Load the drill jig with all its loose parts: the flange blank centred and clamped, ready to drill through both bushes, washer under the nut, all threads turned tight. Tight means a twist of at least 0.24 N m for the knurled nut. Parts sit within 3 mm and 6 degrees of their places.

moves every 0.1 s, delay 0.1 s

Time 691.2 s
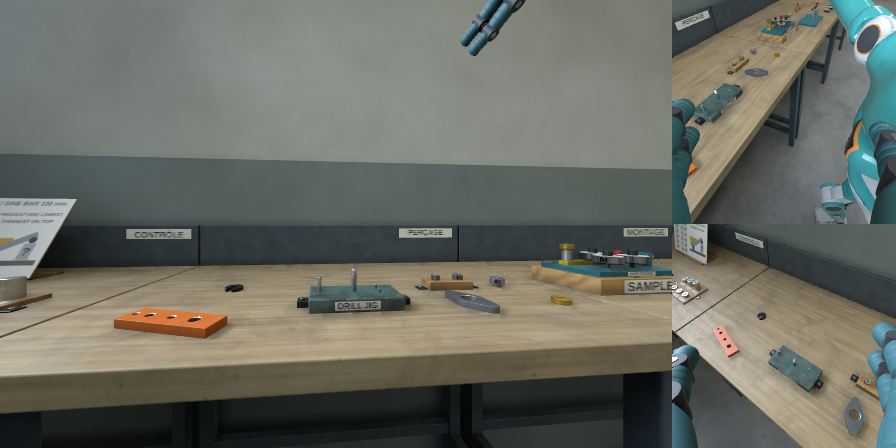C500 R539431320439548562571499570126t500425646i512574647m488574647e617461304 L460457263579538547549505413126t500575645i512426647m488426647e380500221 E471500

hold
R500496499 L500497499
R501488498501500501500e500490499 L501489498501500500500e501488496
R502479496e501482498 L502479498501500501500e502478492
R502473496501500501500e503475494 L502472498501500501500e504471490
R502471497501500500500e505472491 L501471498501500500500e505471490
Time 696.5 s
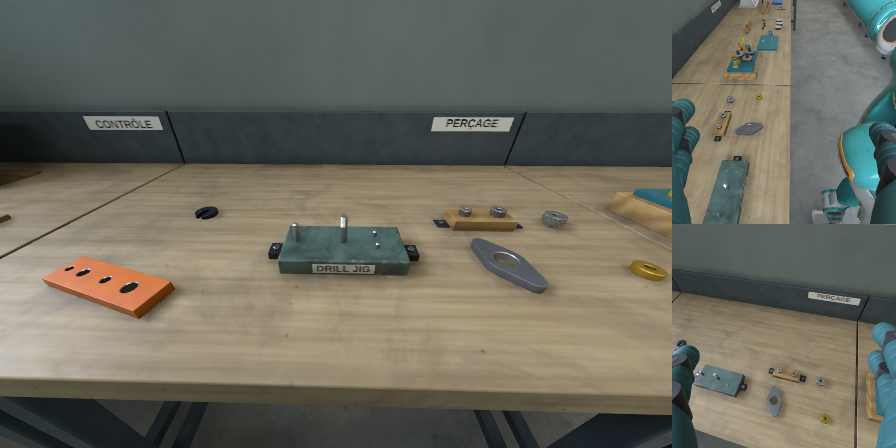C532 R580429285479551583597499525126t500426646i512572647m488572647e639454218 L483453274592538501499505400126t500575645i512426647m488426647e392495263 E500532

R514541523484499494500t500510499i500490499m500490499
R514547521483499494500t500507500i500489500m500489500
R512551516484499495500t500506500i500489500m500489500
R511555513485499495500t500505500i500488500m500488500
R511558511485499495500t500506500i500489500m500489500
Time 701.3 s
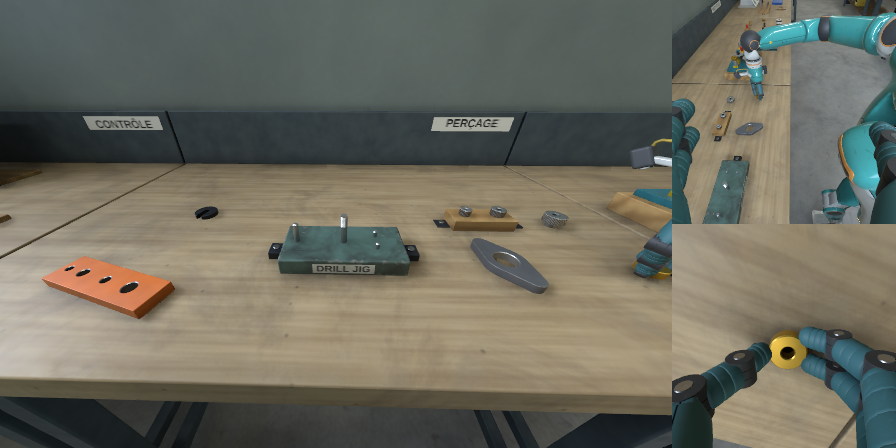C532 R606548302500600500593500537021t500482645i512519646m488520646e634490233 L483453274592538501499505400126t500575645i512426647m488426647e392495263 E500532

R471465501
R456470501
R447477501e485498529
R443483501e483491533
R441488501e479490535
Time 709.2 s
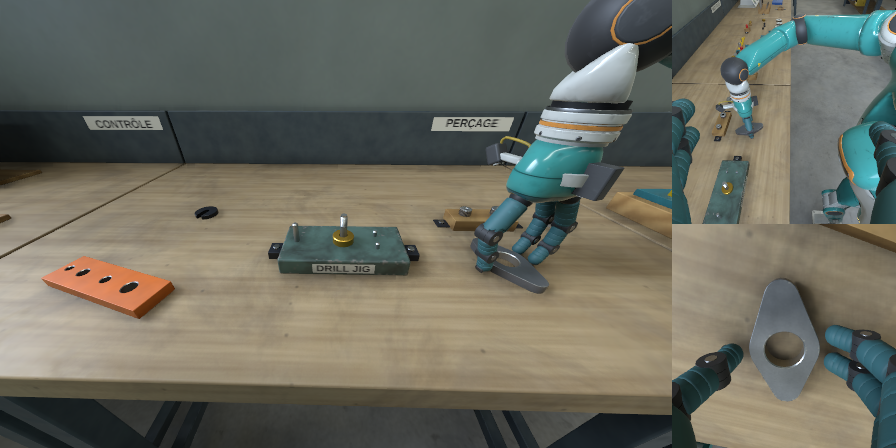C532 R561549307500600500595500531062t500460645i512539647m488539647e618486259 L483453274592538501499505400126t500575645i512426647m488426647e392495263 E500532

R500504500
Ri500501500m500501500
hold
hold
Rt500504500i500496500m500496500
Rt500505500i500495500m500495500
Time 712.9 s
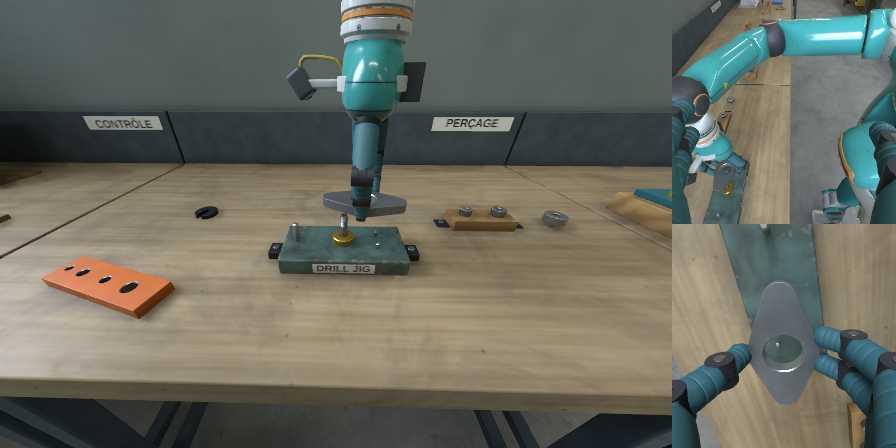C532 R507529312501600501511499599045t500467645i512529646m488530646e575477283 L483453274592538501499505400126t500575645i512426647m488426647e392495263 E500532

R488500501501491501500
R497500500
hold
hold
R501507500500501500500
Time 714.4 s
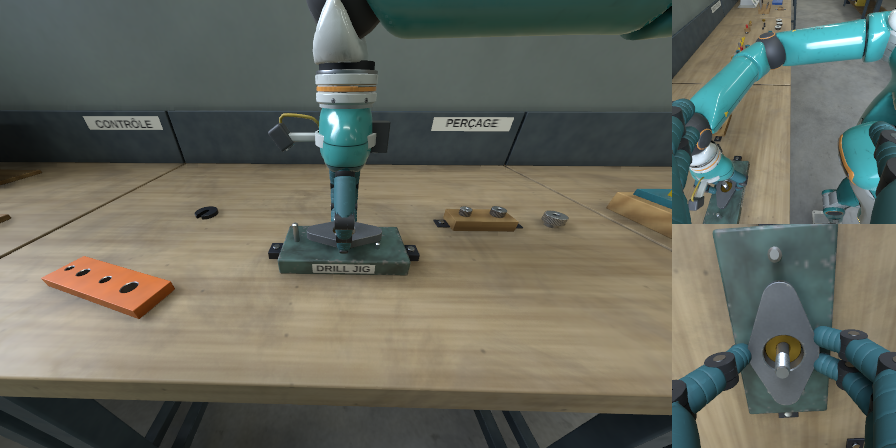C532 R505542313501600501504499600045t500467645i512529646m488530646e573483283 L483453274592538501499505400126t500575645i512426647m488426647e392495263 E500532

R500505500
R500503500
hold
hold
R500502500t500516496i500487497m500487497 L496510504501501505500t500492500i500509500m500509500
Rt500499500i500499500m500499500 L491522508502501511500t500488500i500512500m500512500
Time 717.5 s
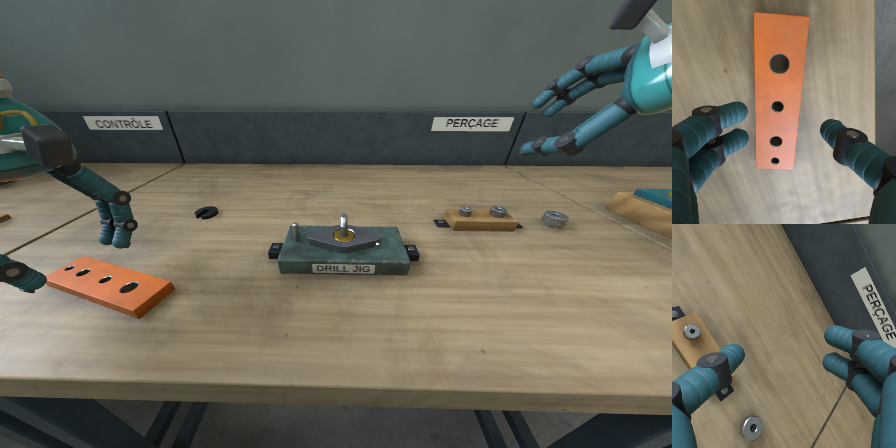C532 R576512334480558579547435560060t500461645i512538646m488538646e637469232 L431540296500600500470500405055t500537645i512465646m488465646e376490247 E500532

L501517502
L500515501
L500512500
L500509500
L500506500
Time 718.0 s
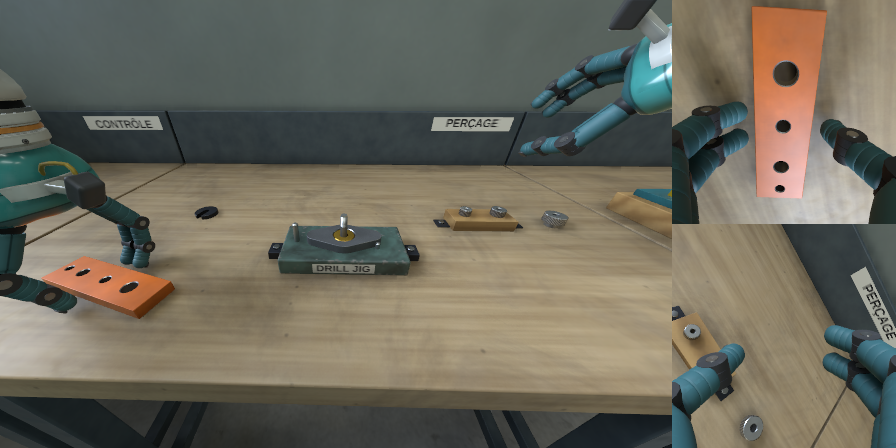C532 R575512334480558579547435560060t500461645i512538646m488538646e637469232 L432549297500600501469501405055t500537645i512465646m488465646e377495246 E500532

L500503500
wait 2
Li500499501m500499501
Lt500496501i500503501m500503501
Lt500495500i500504500m500505500
Li500505500m500505500
Lt500494500i500505500m500505500
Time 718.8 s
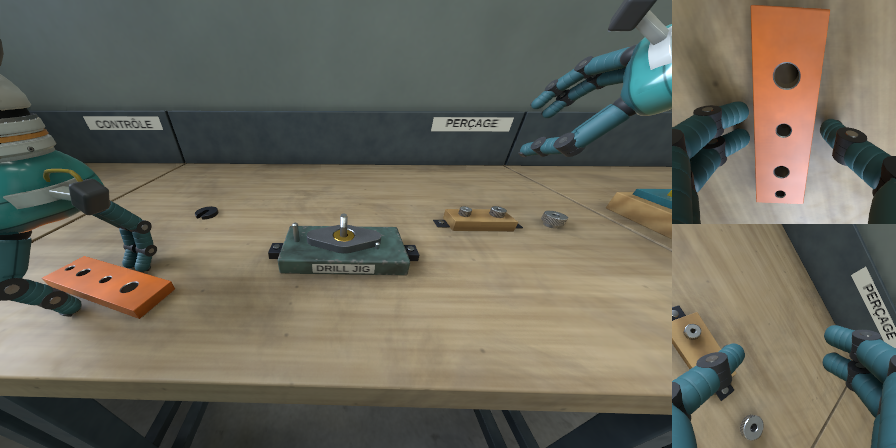C532 R575512334480558579547435560060t500461645i512538646m488538646e637469232 L432550297500600501469501405053t500536646i512466647m488466647e377495246 E500532

Li500505500m500505500
Lt500495500i500505500m500505500
Lt500494500i500505500m500505500
Li500499500m500500499
Lt500494500i500499500m500499500
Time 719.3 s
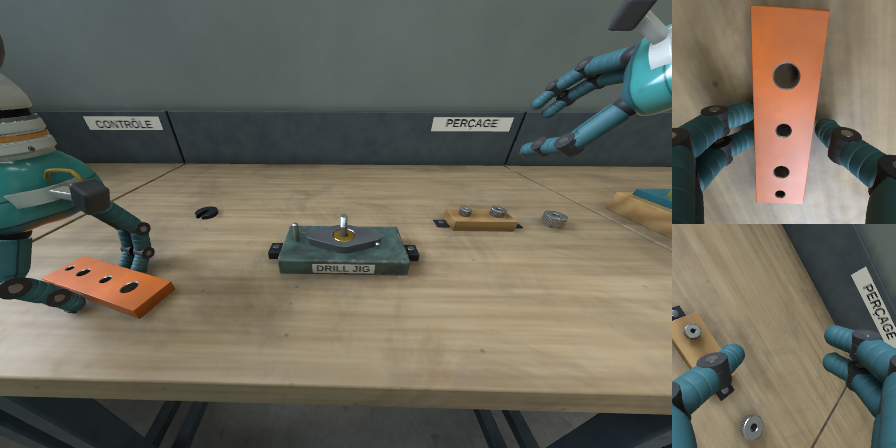C532 R575512334480558579547435560060t500461645i512538646m488538646e637469232 L432550297500600501469501405044t500532646i512471647m488471647e377495246 E500532

Lt500494500
hold
Lt500494499
Lt500493499
Lt500494498i500504499m500504499
Lt500482494i500513497m500513497
Lt500472489i500522494m500522494
L500501501t500469486i500524492m500524492
L500495500i500524493m500524493
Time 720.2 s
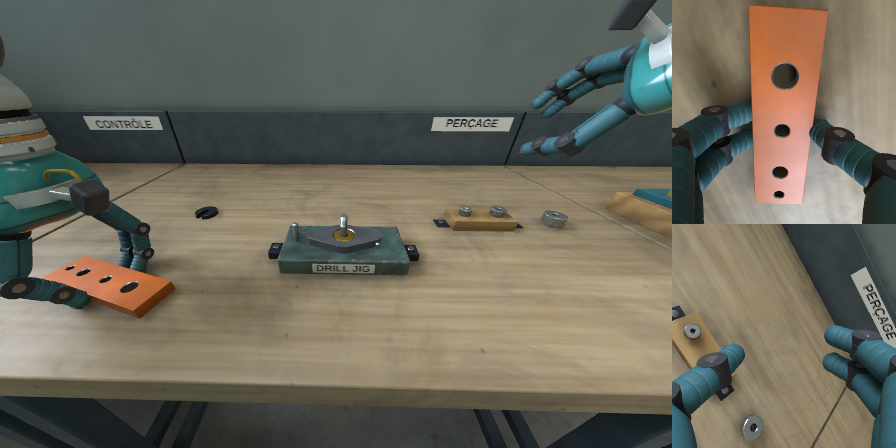C532 R575512334480558579547435560060t500461645i512538646m488538646e637469232 L432550297500600501469501405038t500527645i512471646m488472646e377495246 E500532

L501487500t500469487
L507472501500499500500
L515462501500498501500
L530460502501496501500e514481526
R501502500500500500500 L542465503500495500500e520475534
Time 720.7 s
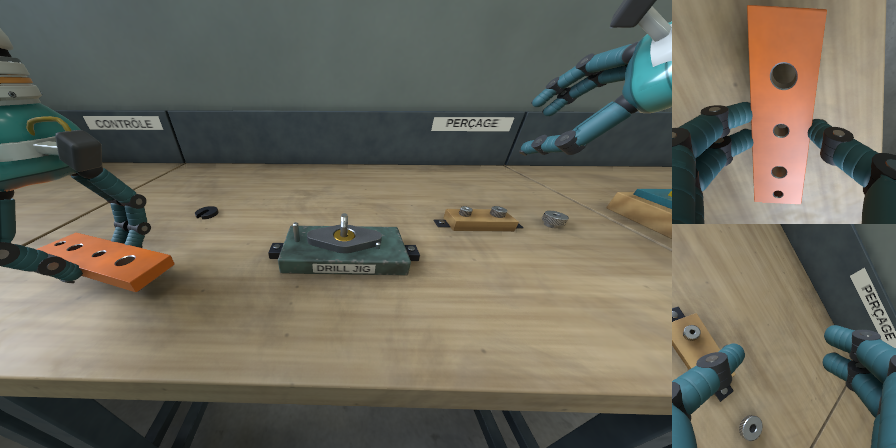C532 R572512338480558579547435559060t500461645i512538646m488538646e633469236 L435537302499600501472501404037t500526645i512471646m488471646e376489258 E500532

L550473504500494500500e527474538
L554482504500493500500e534484538
L556487504500492500500e539486536
L556492503500492499500e542489533
L557495504501493499500e546496529
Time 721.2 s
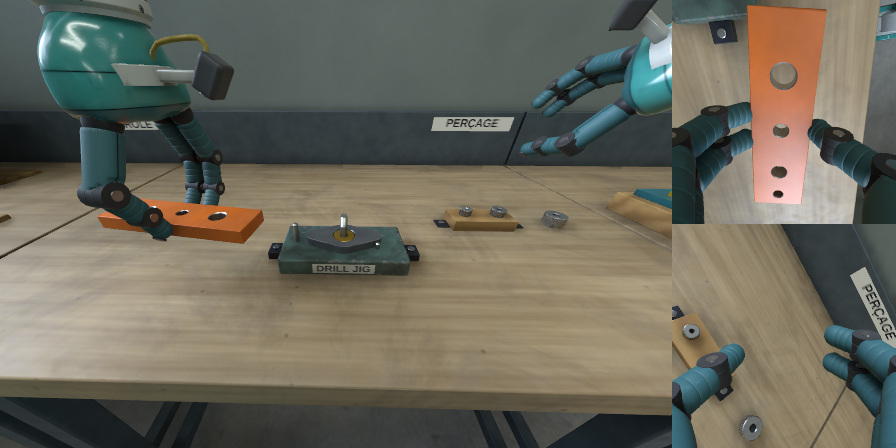C532 R576512334480557579547435559060t500461645i512538646m488538646e637469232 L468527299499600501486501401037t500526645i512471646m488471646e399480273 E500532

L557498504501493500500e550502525
L554498504501493500500e549502520
L549500503501494499500e544501515
L537501502501495499500
L524499501500497500500
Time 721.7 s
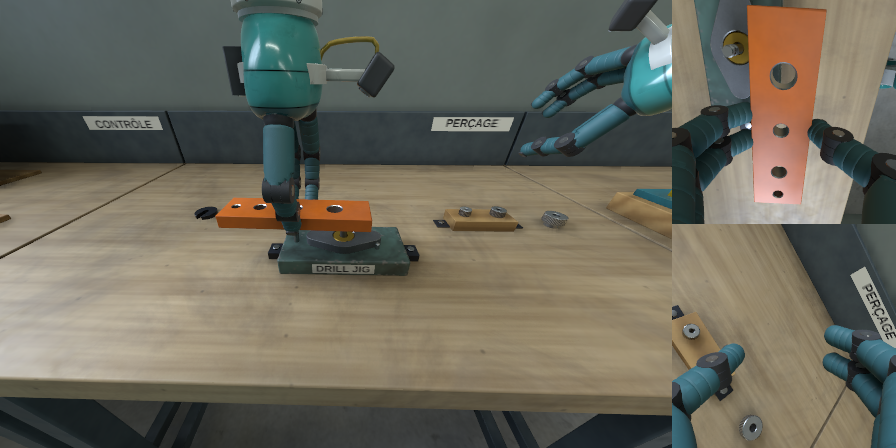C532 R576512334480558579547435560060t500461645i512538646m488538646e637469232 L493528301499600502497502400037t500526645i512471646m488471646e420481282 E500532

L511498501500499500500
L503498500
L500498500
hold
L500499501
L504500506500500499500
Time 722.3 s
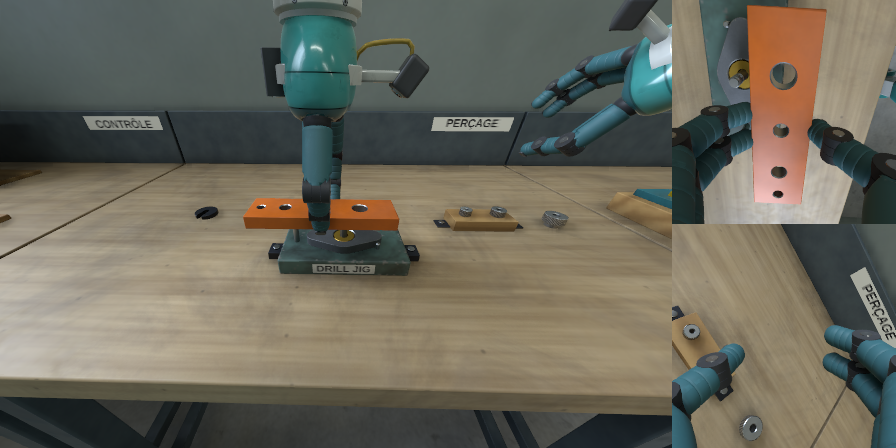C532 R576512334480558579547435559060t500461645i512538646m488538646e637469232 L498528301499600502498502400037t500526645i512471646m488471646e427480283 E500532

L507501512
L510502516501501499500
L510502517t500471488i500525492m500525492
L510502516501501499500
L509503514501501498500
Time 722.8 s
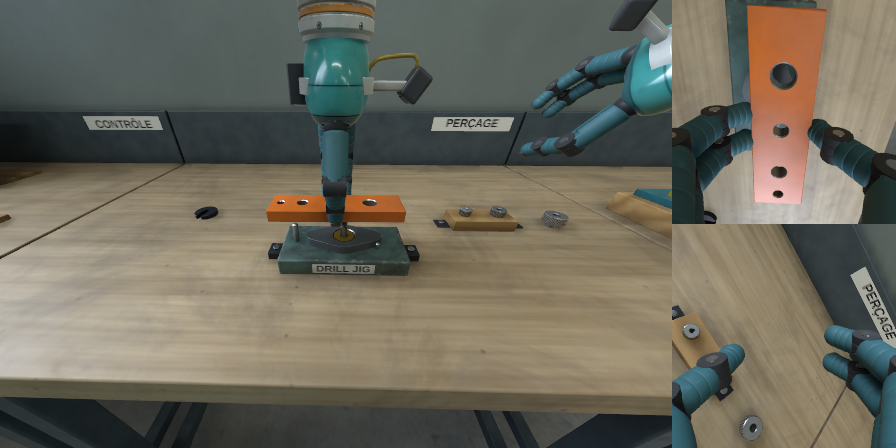C532 R576512334480558579547435560060t500461645i512538646m488538646e637469232 L502530309501600502498502400037t500526645i512471646m488471646e431480284 E500532

L506504508
L502504503
L500504500
L500504499
L500507499
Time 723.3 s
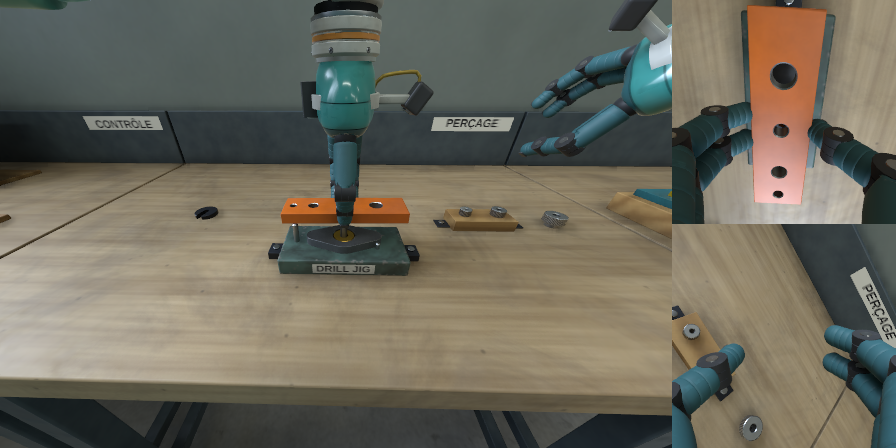C532 R576512334480558579547435560060t500461645i512538646m488538646e637469232 L504533312502600503497503400037t500526645i512471646m488471646e433482284 E500532

L500510500
L500511500
L501510500
L501508500
L500506500
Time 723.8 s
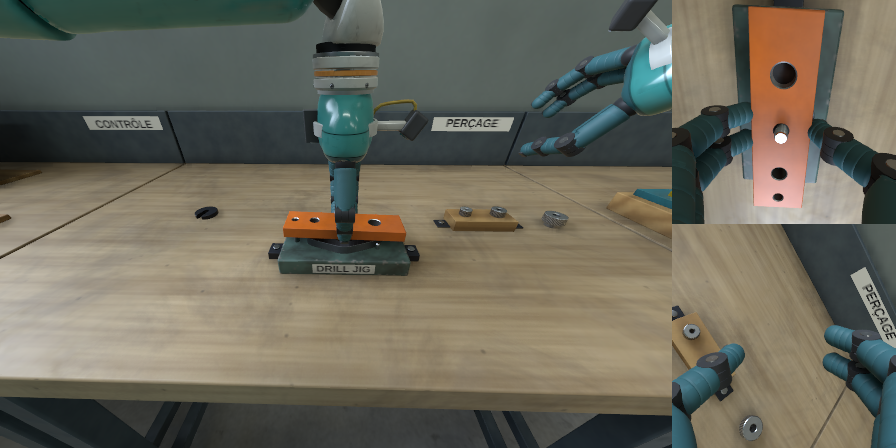C532 R576512334480558579547435560060t500461645i512538646m488538646e637469232 L504540312502600503497503400037t500526645i512471646m488471646e434485283 E500532

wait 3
L501501500t500478492i500519494m500519494
Lt500492498i500507499m500507499
Lt500501500i500499500m500499500
Lt500502500i500498500m500498500
Lt500503500i500497500m500497500
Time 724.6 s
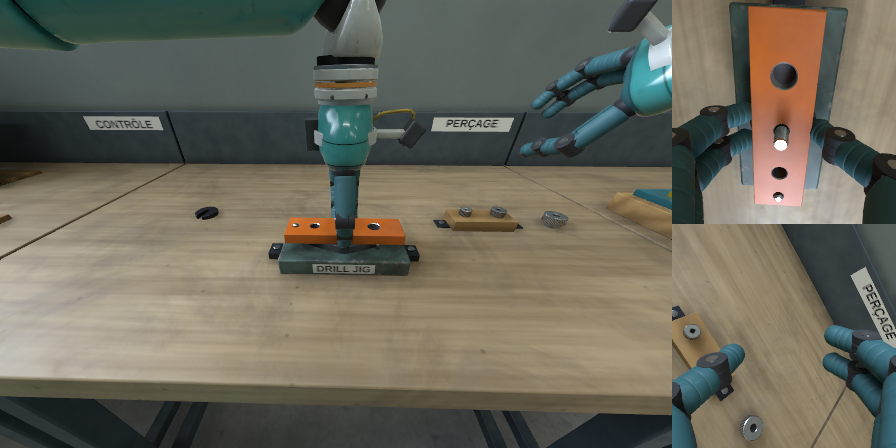C532 R572513338480558579547435559060t500461645i512538646m488538646e633469236 L501541317502600503497503400041t500528645i512470647m488470647e430486288 E500532

Lt500503500i500496500m500496500
Lt500507500i500495500m500495500
Li500498500m500498500
hold
hold
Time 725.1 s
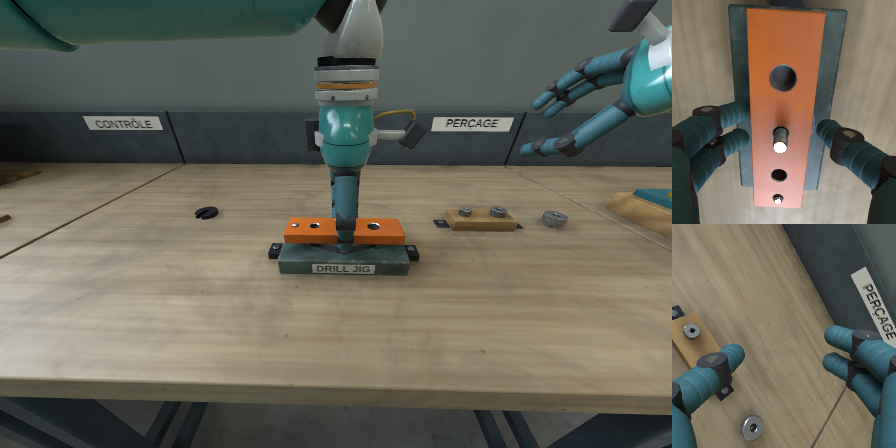C532 R576512334480558579547435560060t500461645i512538646m488538646e637469232 L505541312502600503497503400052t500534645i512465647m488465647e434486283 E500532

L499498500
L499490500
L500481500
L500478500
L500481500
L500488500
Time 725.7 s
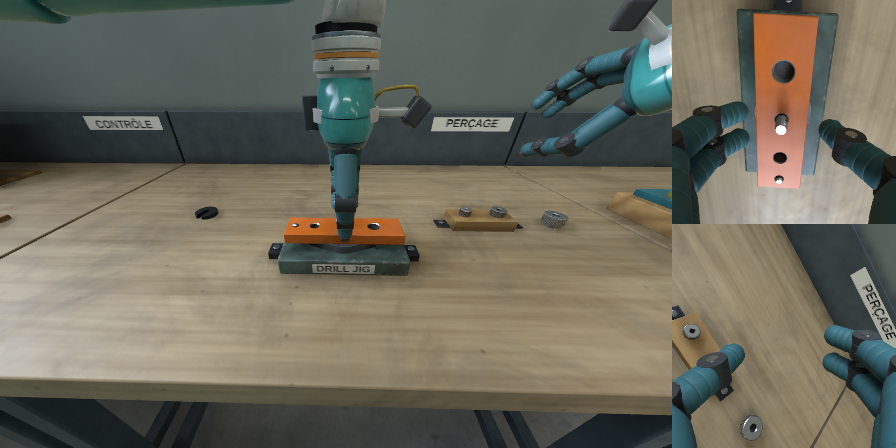C532 R576512334480558579547435559060t500461645i512538646m488538646e637469232 L505534312502600503497503400053t500535645i512465647m488465647e433482284 E500532

hold
hold
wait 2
Lt500506502i500494501m500494501
Lt500519504i500482503m500482503
Lt500530503i500469502m500471502
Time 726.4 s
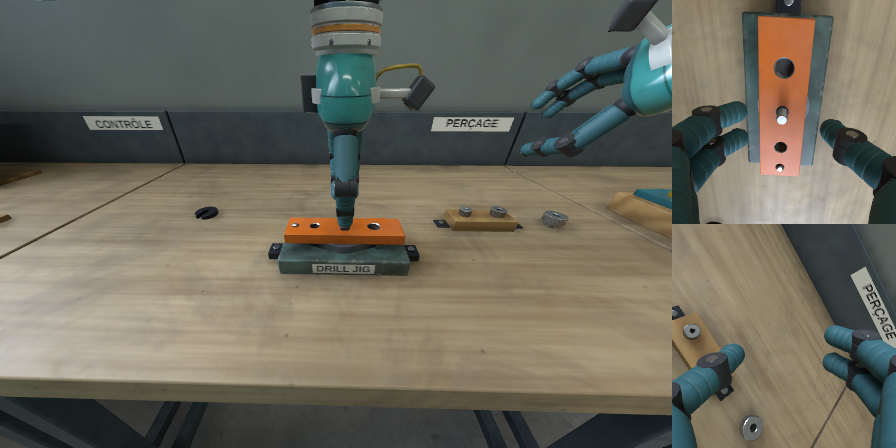C532 R576512334480558579547435560060t500461645i512538646m488538646e637469232 L505531312502600503497503400059t500538646i512463647m488463647e433480284 E500532

Lt500533498i500469499m500471499
Lt500522497i500478497m500478497
Lt500512497i500488497m500487497
hold
hold
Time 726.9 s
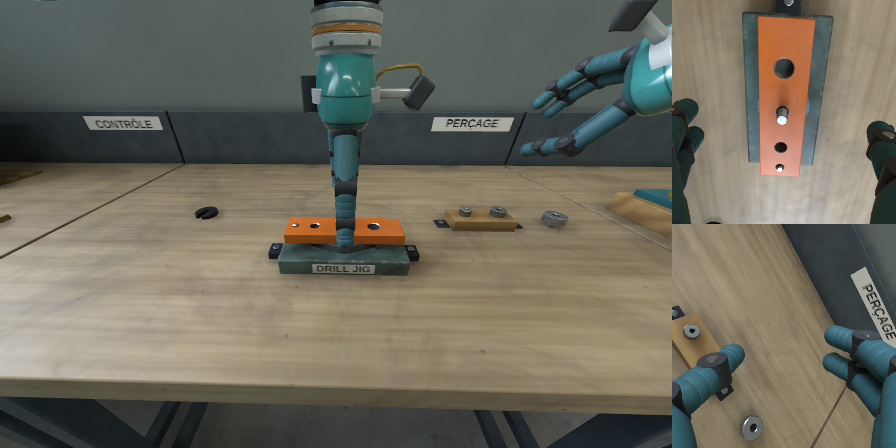C532 R576512334480558579547435560060t500461645i512538646m488538646e637469232 L505531312502600503497503400126t500574646i512427647m488428647e433480284 E500532

L490500504500496500500t500496500i500504500m500504500
L478500510499490500500t500488500i500512500m500512500
L464501516499485500500m500512500
L453502520499481500500t500490499i500510499m500511499e468504493
L448503523499478500500t500493499i500510499m500511499
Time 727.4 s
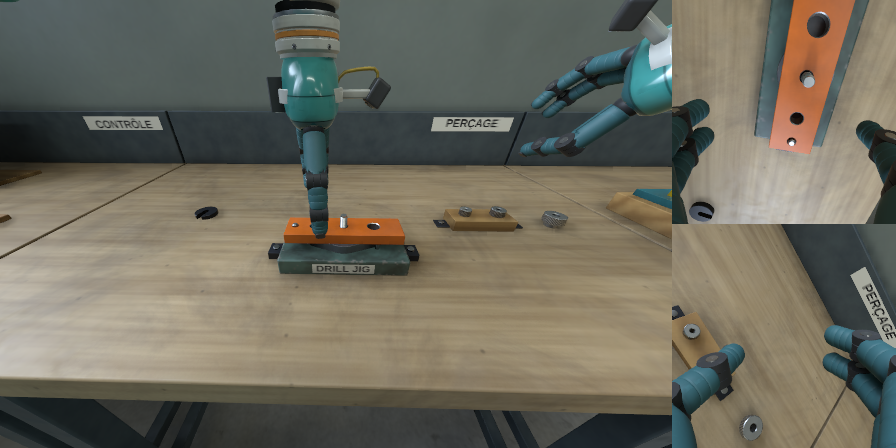C532 R576512334480558579547435560060t500461645i512538646m488538646e637469232 L493532317502600502514502401109t500564646i512438647m488439647e427480283 E500532

L446504524499477500500t500494500i500511500m500512500
L446505524500477500500t500494500i500512500m500513500
L446507524499477500500t500493500i500513498m500513495
L446509524499477501500t500492500i500512494m500512491
L447510524500477501500t500492500i500513488m500513485
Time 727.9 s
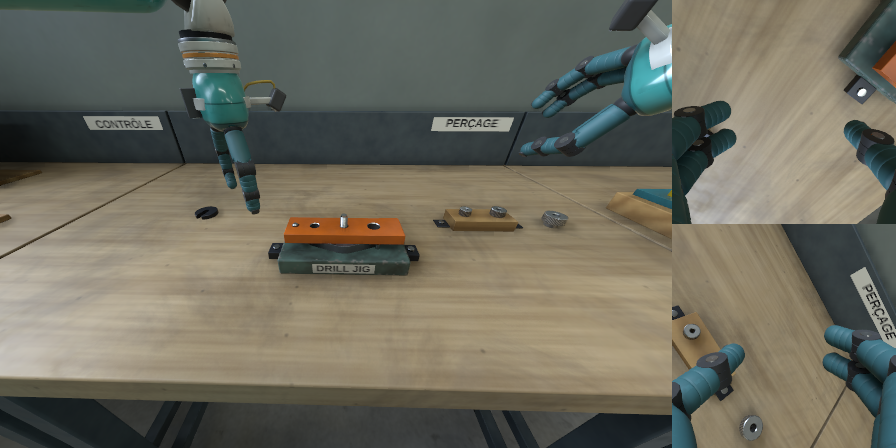C532 R576512334480558579547435559060t500461645i512538646m488538646e637469232 L463535330501600501555500416080t500554646i512455645m488458644e410481278 E500532

L450512523500478500500t500491498i500511486m500504493
L454513520500481500500t500491495i500504493m500504493
L465511515500486501500t500490491i500503495m500502497
L478509510500490501500t500490488
L489505505t500495493
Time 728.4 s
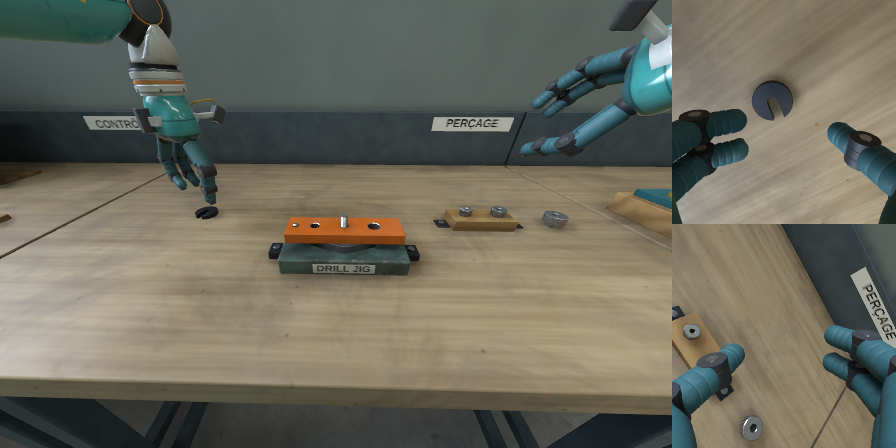C532 R572513338480558579547435559060t500461645i512538646m488538646e633469236 L436541345501600500579500439054t500539639i512468632m488468631e400483280 E500532

Lt500497495
Lt500498496
L501500500500500500500t500497498
Lt500499502i500502499m500502499
L501501500t500500501i500499500m500500499
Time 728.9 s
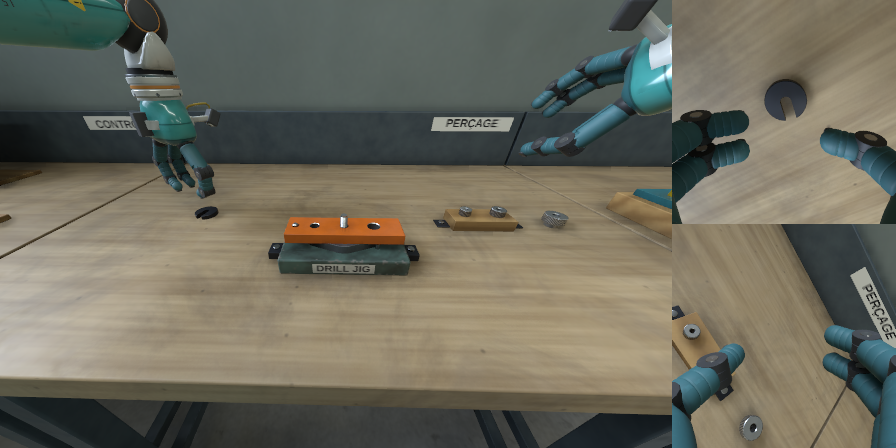C532 R576512334480558579547435559060t500461645i512538646m488538646e637469232 L438542341500600500581500442047t500533631i512469631m488469631e404482275 E500532

L502508502t500499498i500499500
L503516503t500499497m500499500
L504521503
L503520503
L502517501
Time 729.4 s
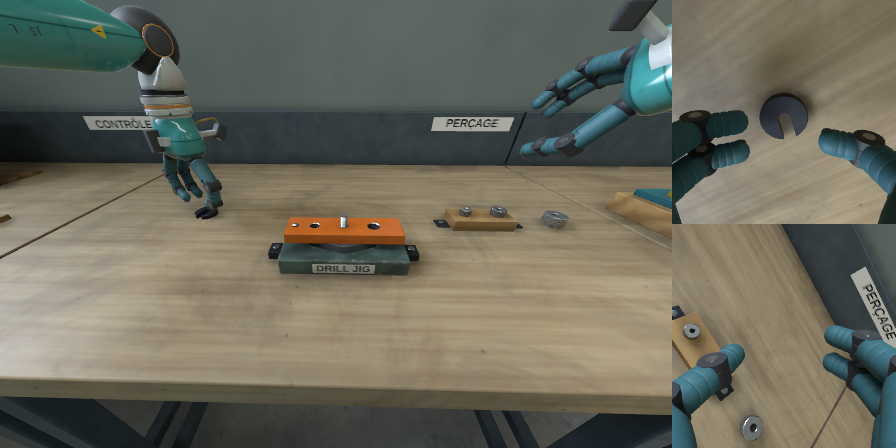C532 R576512334480558579547435560060t500461645i512538646m488538646e637469232 L439549342500600500581500442047t500532630i512468631m488469630e406485275 E500532

L501514500
L500510500
L500506500
hold
L500502500
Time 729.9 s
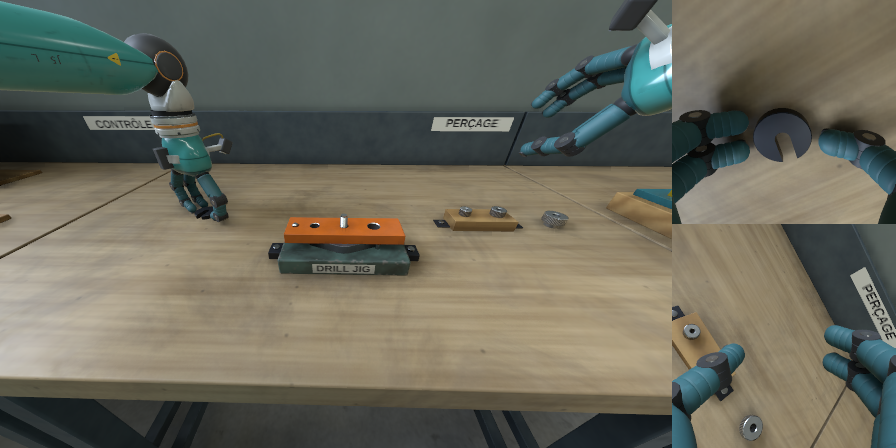C532 R576512334480558579547435559060t500461645i512538646m488538646e637469232 L439554343500600500581500442046t500532630i512469630m488469630e408488275 E500532

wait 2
Lt500496500i500505501m500504501
hold
Lt500495500m500505500
Lt500495500i500505500m500505500
Li500505500m500505500
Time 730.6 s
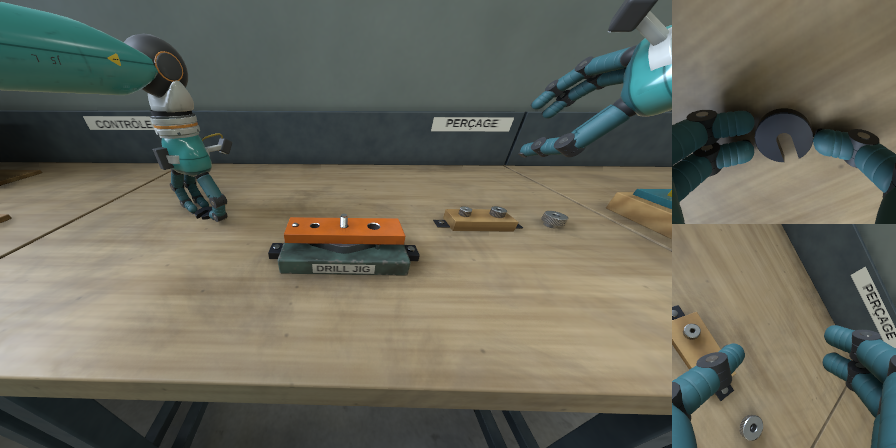C532 R576512334480558579547435560060t500461645i512538646m488538646e637469232 L439554343500600501581500442037t500528629i512473630m488473630e408488275 E500532

Lt500497500i500505500m500505500
Lt500502500i500500501m500500501
Lt500500499i500501500m500501500
Lt500497498i500502499m500502499
Lt500495498i500503499m500503499
L501499500
L501496499t500495499i500504499m500504499
L501492500
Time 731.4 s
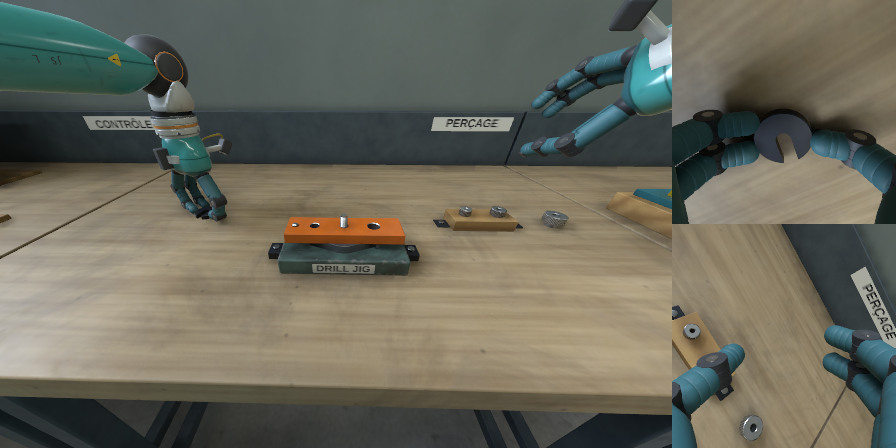C532 R576512334480558579547435560060t500461645i512538646m488538646e637469232 L440554343500600500581500442033t500526629i512476630m488476630e407488275 E500532

L500488500
L504482498m500505499
L510473494500499500500
L521467488500498500500e498491501
L536469480500496500500
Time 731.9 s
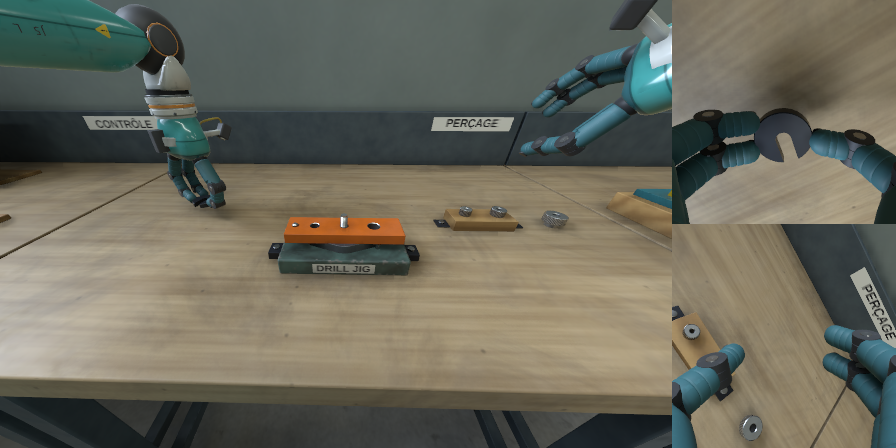C532 R576512334480558579547435559060t500461645i512538646m488538646e637469232 L442546342500600501582500442033t500526629i512476630m488476630e406484276 E500532

L546477474500495500500
L550484471500494500500
L552490470499494499500
L552493470499494499500
L553497471500494499500
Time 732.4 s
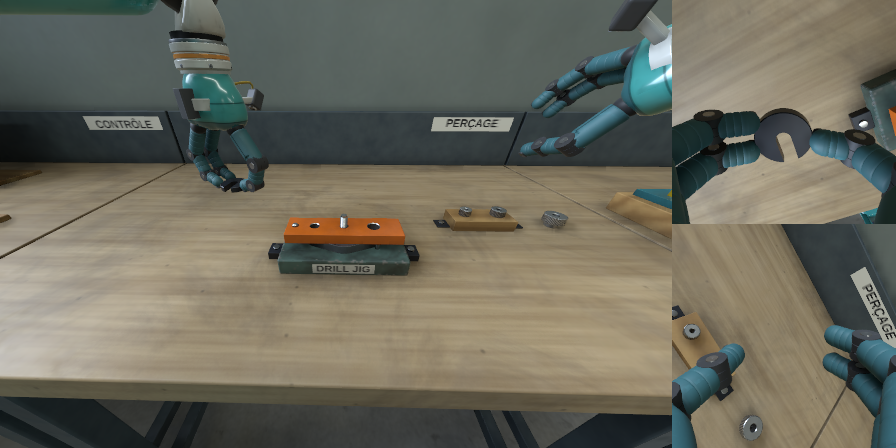C532 R576512334480558579547435559060t500461645i512538646m488538646e637469232 L466534328501600501587500450033t500526629i512476630m488476630e410483278 E500532

L553499471500494500500
L551501471500494500500
L549502472500494499500
L541502477500495499500
L529501483500497499500
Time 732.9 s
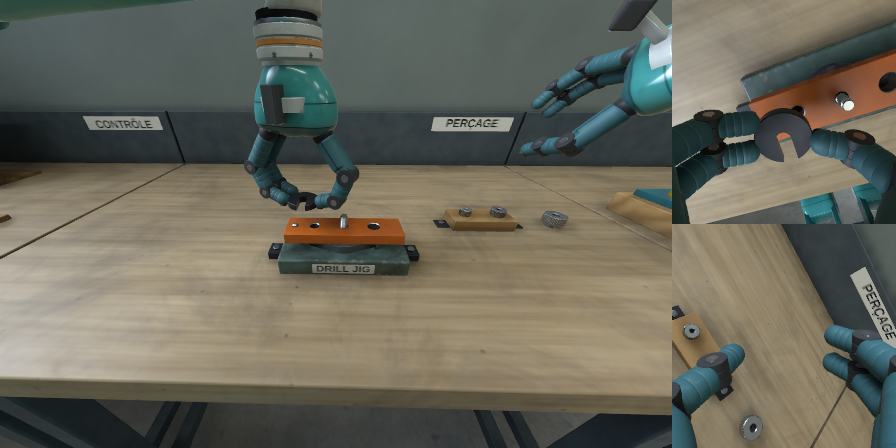C532 R576512334480558579547435559060t500461645i512538646m488538646e637469232 L494533312501600501592499460033t500526629i512476630m488476630e425485282 E500532

L517501490500498499500e513506501
L507501496
hold
hold
hold
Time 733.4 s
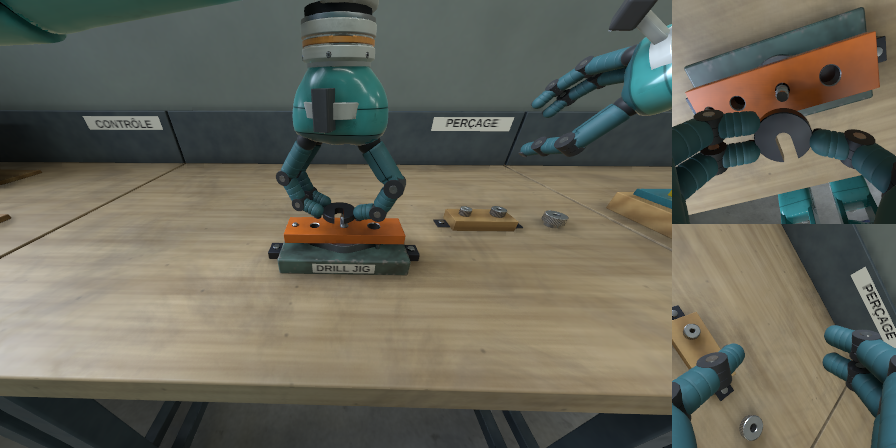C532 R576512334480558579547435559060t500461645i512538646m488538646e637469232 L503534307502600501593498463033t500526629i512476630m488476630e432487283 E500532

L502501508499500500500
L504503516499501500500
L505505515499501500500
L503507509
L501506504
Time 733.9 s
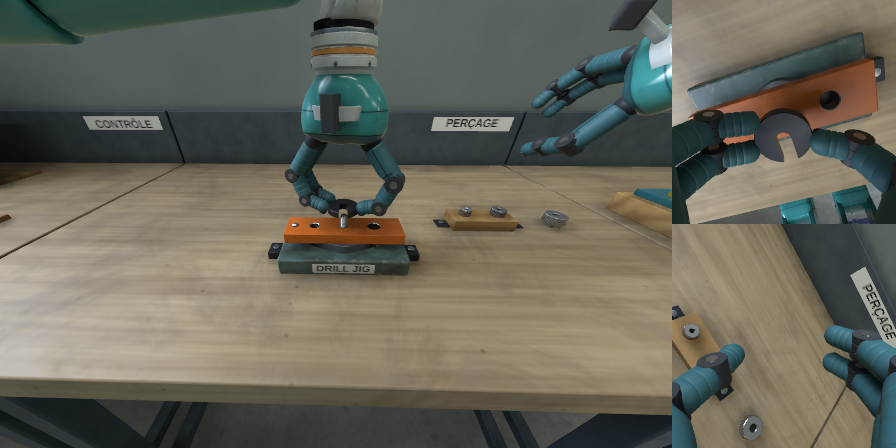C532 R576512334480558579547435560060t500461645i512538646m488538646e637469232 L504536312502600500593498463033t500526629i512476630m488476630e435487283 E500532

L500506501
L500508500
L500510499
L500510499
L500508500
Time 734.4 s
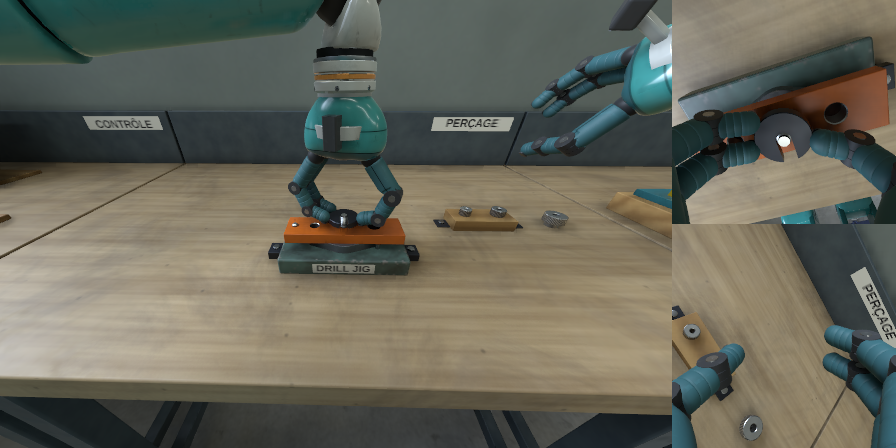C532 R576512334480558579547435560060t500461645i512538646m488538646e637469232 L504540312502600500593498463033t500526629i512476630m488476630e435488283 E500532

L500504500
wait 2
Rt500498501i500502501m500502501
Rt500489504i500510503m500511503
Rt500478504i500523503m500523503
Rt500470500i500526501m500526501
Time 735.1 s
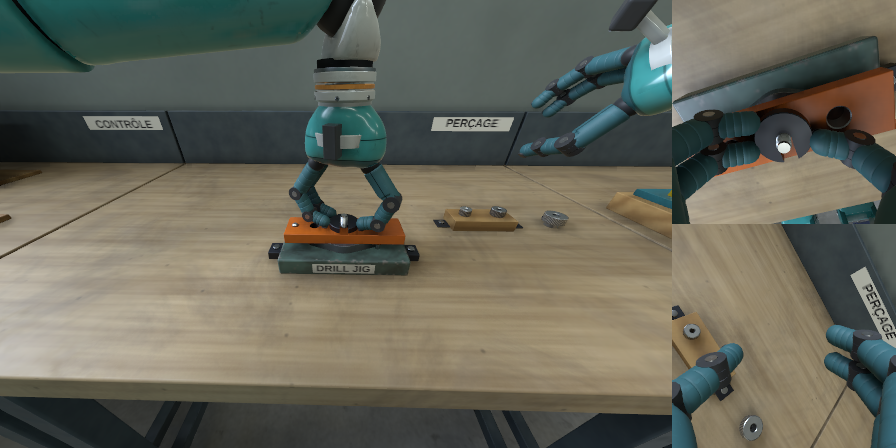C532 R576512334480558579547435560066t500458646i512541647m488541647e637469232 L504541312502600500593498463033t500526629i512476630m488476630e435489283 E500532

Rt500477498i500525498m500525498
Rt500486497i500516497m500516497
Rt500491498
hold
Rt500498499
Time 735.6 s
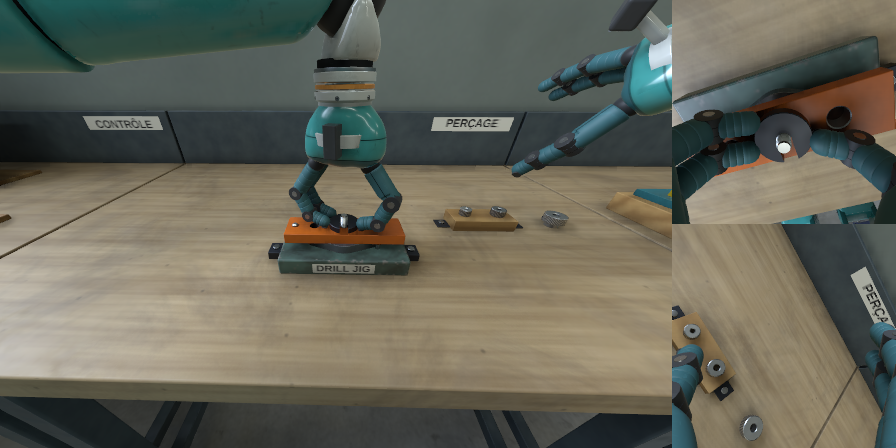C532 R576512334480558579547435560126t500427646i512573647m488573647e637469232 L504541313502600500593498463033t500526629i512476630m488476630e435489283 E500532

R502505502497500499500t500509500i500492500m500492500 Lt500497499i500502500m500502499
R506514505491501498500t500513500i500488500m500489500 Lt500501500i500501500m500501500
R511524507483502497500t500511499m500489499 Lt500502500i500498500m500499500
R517533507475503496500t500509499i500490499m500490499 Lt500503500i500497500m500497500
R521536505469503494500t500507499i500490499m500489499 L499496501t500504500i500495500m500495500
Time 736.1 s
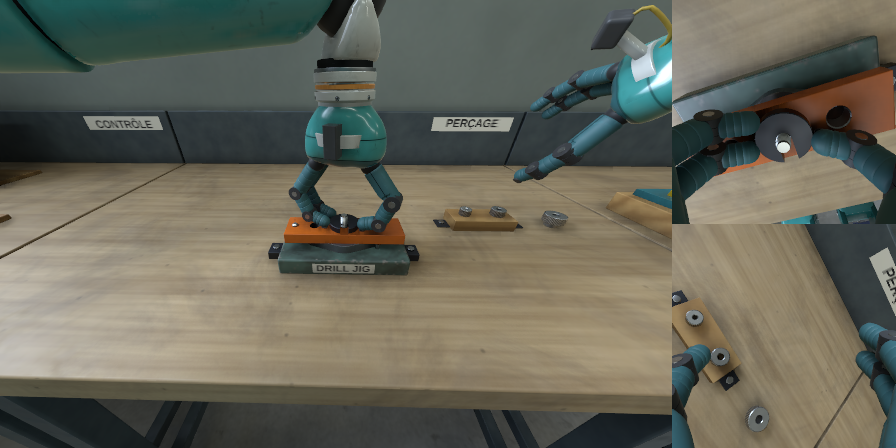C532 R578518335483568571547442567110t500436646i512563647m488563647e635469236 L504541312502600500593498463035t500528629i512476630m488476630e435489283 E500532

R524534501466503493500t500506500i500489500m500488500 L498488501t500504500i500494500m500494500
R524528497466503493500t500506500i500488500m500487500 L489482505504500499500t500502500
R524523494468504493500t500507500i500488496m500487495 L474482511510500498500
R520517494474504493500t500508500i500488493m500488491 L459486516515500496500
R515511495481503494500t500508500i500487486m500486485 L449489520518500495500
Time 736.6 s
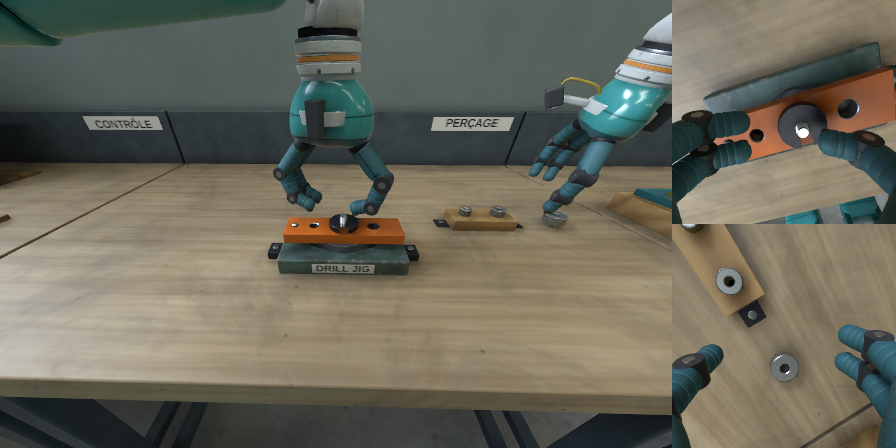C532 R592537333496599514548489587079t500447645i512544645m488542644e621473257 L497534316504599510593500463045t500532629i512469630m488470630e422486281 E500532

R509506497489501496500t500509498i500488488m500488489 L444490521520500495500e439501477
R504503499t500509494i500491491m500496493 L444489521520500495500
R502501500499501499500t500509490i500497496m500497497 L443488520520500495500
Rt500511487i500498499m500498499 L443485518521500495500
R500500500500500500500t500511490 L444483517521500495500
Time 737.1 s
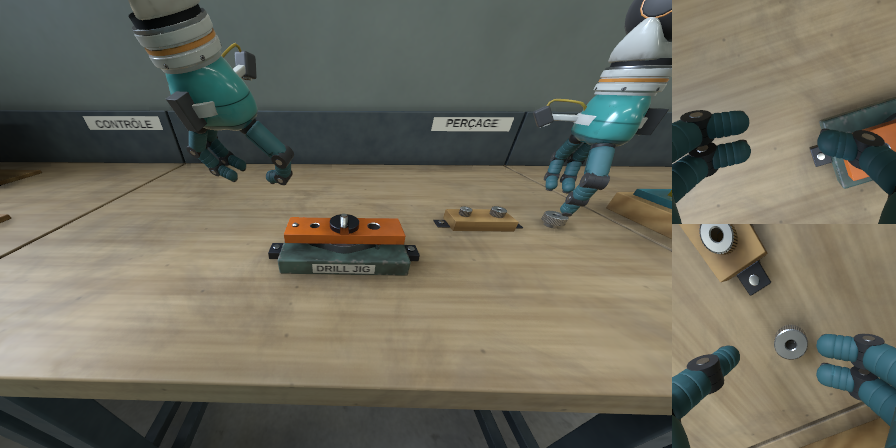C532 R596539332500600500550500587053t500460640i512529631m488530631e618474261 L470528327513590542593504463045t500532629i512469630m488470630e396485269 E500532

Rt500509499i500495499m500496499 L444481515520499495500
Rt500495504i500499500m500499500 L446479513519499495500
Rt500498499 L448478511518500495500
Rt500500495 L457480508515500496500
Rt500504495 L469485504511500497500
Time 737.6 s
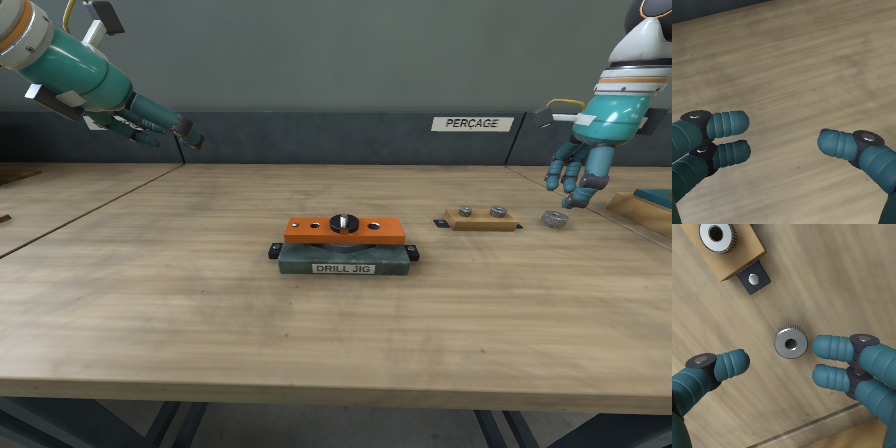C532 R596539332500600500550500587044t500466634i512527631m488527630e618474261 L439517336520567572594509466045t500532629i512469630m488470630e372480245 E500532

R500501500t500501499i500499500m500499500 L482491502507500498500
Rt500508497i500494498m500494498 L493496501
Rt500502500i500501500m500501500
Ri500502500
hold
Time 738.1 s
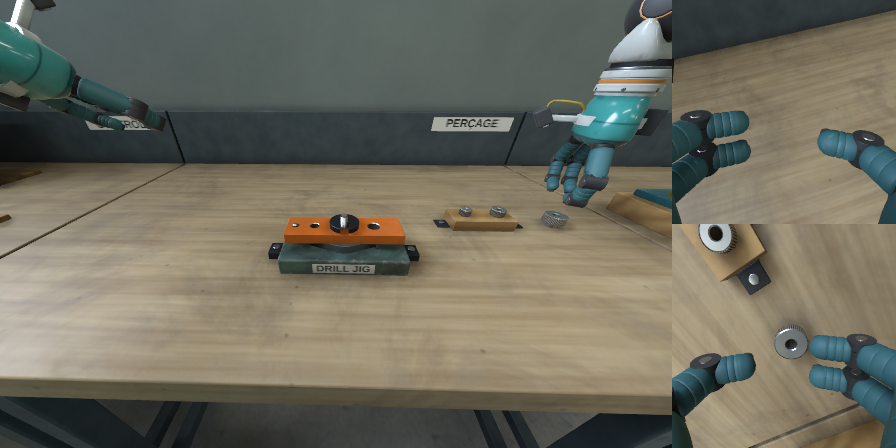C532 R596540332500600500550500587034t500473628i512525630m488524629e618474261 L430512337522557579594510467045t500532629i512469630m488470630e367476236 E500532

R502505500
R505515501
R507523501500499500500
R505523501
R503519500
